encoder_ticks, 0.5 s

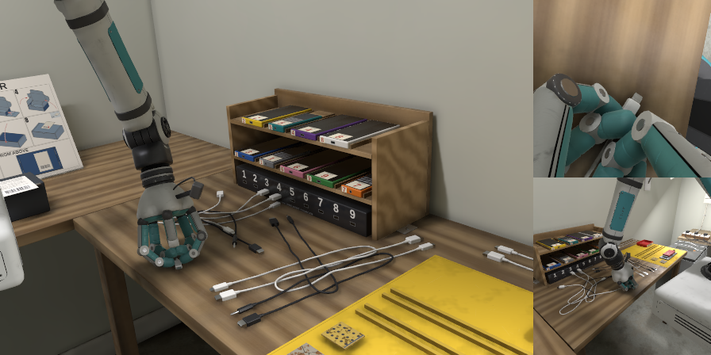R joints -23 31 128 143 -41 88, 412 40 -2, -5 -45 -89, -85 49 -20, 10, tips 0 -13 132, -21 7 90, 7 11 131, 13 0 116, 10 -11 114. Torso joints 641. Base. Camera 159 -779 459, 45 82 -34, 86 -50 -7
1791,2403,3507,3670,1586,3048,10,0,-13,132,-21,7,90,7,11,131,13,0,116,10,-11,114,641,0,0,2048

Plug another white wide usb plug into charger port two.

1791,2372,3515,3685,1568,3027,0,0,-6,128,-20,7,93,3,5,127,12,-6,110,13,-6,109,641,0,0,2048
